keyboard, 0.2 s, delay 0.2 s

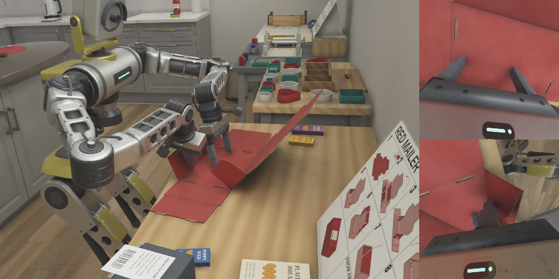R -84 528 1057, 6 90 44, -90 -14 42, 0. L 10 554 1140, 19 98 -9, -42 0 -91, 99. Base. Camera 570, -2 40 92, 100 5 0

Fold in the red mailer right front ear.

-
